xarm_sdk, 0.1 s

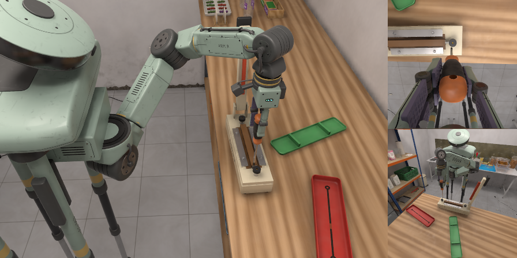R 638 14 267, 0 0 -100, 2 -100 0, 31. Base. Camera 438 -662 889, 2 73 -68, 100 -4 -1
arm.set_servo_cartesian([637.7, 14.5, 267.3, -179.8, 0.1, 1.0])
arm.set_gripper_position(220)
base.move(0.0, 0.0, 0.0)

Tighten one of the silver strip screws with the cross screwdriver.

arm.set_servo_cartesian([634.1, 25.1, 267.2, -179.8, 0.1, 25.6])
arm.set_gripper_position(154)
